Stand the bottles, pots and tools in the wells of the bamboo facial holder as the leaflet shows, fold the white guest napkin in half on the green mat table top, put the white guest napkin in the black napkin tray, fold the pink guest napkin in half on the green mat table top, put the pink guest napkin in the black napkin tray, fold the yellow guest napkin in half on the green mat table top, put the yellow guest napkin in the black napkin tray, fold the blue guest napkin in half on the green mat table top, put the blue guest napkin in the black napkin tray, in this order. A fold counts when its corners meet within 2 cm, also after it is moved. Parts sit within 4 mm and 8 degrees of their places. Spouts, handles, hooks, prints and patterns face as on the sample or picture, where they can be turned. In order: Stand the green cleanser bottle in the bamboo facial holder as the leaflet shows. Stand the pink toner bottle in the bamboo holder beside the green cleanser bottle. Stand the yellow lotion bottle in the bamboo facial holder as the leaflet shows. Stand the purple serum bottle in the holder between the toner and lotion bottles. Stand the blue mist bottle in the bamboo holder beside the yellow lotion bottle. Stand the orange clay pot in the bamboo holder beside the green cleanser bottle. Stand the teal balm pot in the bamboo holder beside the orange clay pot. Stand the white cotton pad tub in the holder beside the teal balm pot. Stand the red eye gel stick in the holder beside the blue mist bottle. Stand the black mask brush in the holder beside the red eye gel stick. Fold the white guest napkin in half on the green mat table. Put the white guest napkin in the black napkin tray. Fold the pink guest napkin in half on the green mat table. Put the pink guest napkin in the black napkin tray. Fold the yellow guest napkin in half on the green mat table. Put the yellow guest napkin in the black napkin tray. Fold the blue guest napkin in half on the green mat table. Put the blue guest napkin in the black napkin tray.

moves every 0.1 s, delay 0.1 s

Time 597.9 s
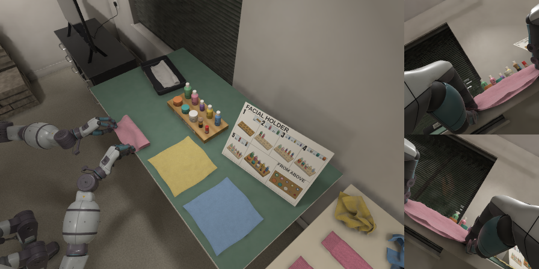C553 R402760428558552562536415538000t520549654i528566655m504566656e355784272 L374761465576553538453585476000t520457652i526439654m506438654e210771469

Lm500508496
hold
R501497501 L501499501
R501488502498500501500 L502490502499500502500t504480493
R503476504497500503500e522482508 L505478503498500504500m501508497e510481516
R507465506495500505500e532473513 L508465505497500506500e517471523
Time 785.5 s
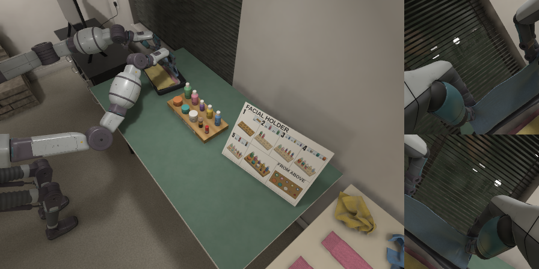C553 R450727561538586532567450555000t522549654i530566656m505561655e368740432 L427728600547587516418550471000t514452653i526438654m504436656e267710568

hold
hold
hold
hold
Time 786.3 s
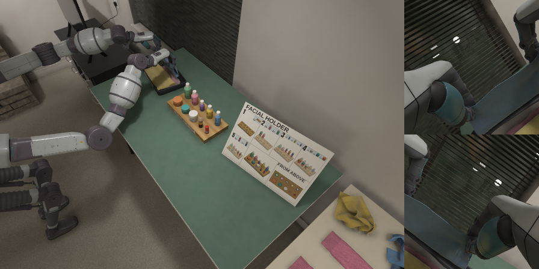C553 R450728561538587532567450556000t522549654i530566655m505561655e368740432 L427729600546587517418549470000t514452653i526438654m504436656e268710567

R496522498496500504500 L497522497498500506500
R493523497495500506500 L494523496497501508500
R491521495494500507500 L491521494497501509500
R489520494493500508500 L489520493496500510500
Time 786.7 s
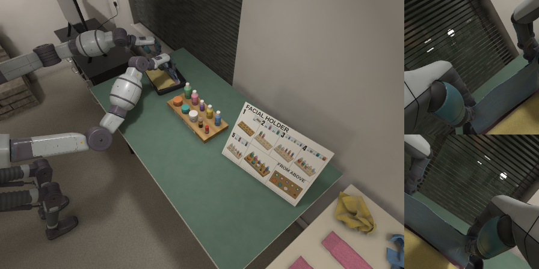C553 R447738559531592526570460559000t522549654i530566655m505561655e366742433 L424739598537592513413539469000t514452653i526438654m504436656e269712566

R488519493493500508500e501498500 L488520492496500510500e500496501
R488517493494500508500 L489518493497500509500
R490515493494500506500 L490515494497500508500
R491513495495500505500 L492512495498500506500
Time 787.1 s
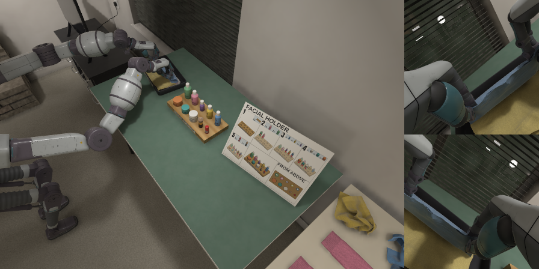C553 R442745556521596518574472561000t522549654i530566655m505561655e366742432 L419747595525596509409527468000t514451653i526438654m504435657e269712567

R494509497497500504500 L494508497498500505500
R497505498498500502500 L496505498
hold
L500500500
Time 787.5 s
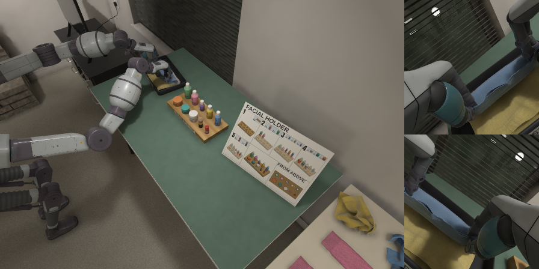C553 R440748555518597515575477562000t522549654i530566655m505561655e366743433 L417749594521598508408522467000t514451653i526438654m504435657e269712567

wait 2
Rt502526490i499483493 Lt509476491m502511494
Rt501515494i500492496m501501498 Lt508486495i503508497m502503496
Rt500495498i500511500m500515500 Lt507505499i503491500m501488499
Rt500483499i500519500m500525502 Lt507516500i502479500m501482499
Rt500480500i500519500m500521500 Lt506518501i501477500m500481499
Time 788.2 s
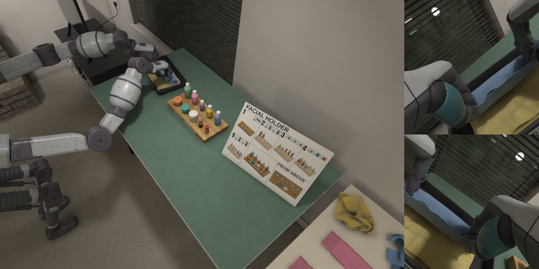C553 R440748555518597515575477562000t522549652i530570655m506568654e366743433 L417749594521598508408522467000t518453652i529435654m506430655e269712567

Ri500511500 Li501483500m500489499
Rt500494500i500502499m500502499 Lt500505500i501494500m500496499
Rt500499500 Lt500501500
hold
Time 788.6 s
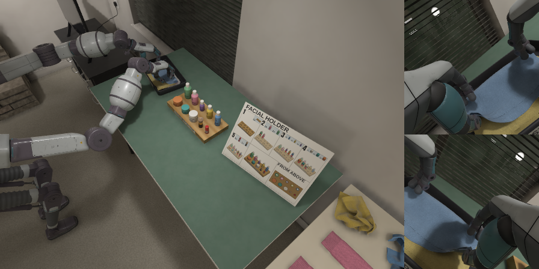C553 R440748555518597515575477562033t522531653i530584655m506585655e366743433 L417749594521598508408522467033t522468653i530415654m506415654e269712567

hold
L499500500
R499499500 L499500499
R498499499 L498499499
R498498499 L498498499
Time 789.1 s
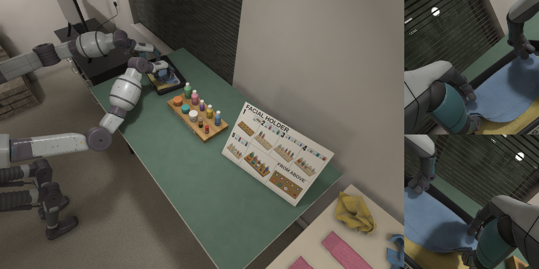C553 R439747555518597515575477562033t521531653i530584654m505584655e366743432 L417749594521598508408522467033t522469653i530415654m506415654e268712567

R498498499 L498497499
R498497499 L498497499
R498497498 L498497499
R498497498 L497497499
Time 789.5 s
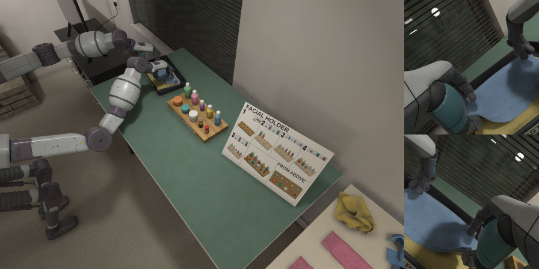C553 R439747555518597515575477562033t521531653i530584654m505584655e366743432 L416748594521598508408522467033t522469653i530415654m506415654e268711567

R498497499 L498496499
R498496499 L498496499
R498496499 L498496499
L499498499
